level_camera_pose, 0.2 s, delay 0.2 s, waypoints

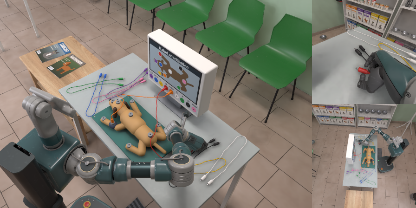R 231 1212 827, 24 89 39, 86 -1 -51, 12, tips 18 28 106, 17 67 107, 6 43 74, -10 40 66, -22 39 60. Base. Camera 1209, 0 74 67, 100 0 0
R558803457524589539586499449012t500500500i500500500m500500500r500500500l500500500 B500500500

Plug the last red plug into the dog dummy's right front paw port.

R558804457524589539586499449006t500504501i501494500
